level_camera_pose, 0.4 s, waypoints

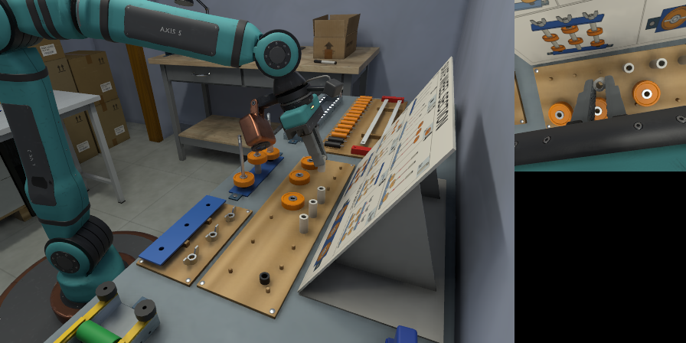R 110 319 607, 35 92 -15, -40 0 -92, 15. Camera 397, -3 49 87, 100 6 0
R528580402535592485460500408015

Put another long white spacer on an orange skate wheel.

R502556406535592485460500408008
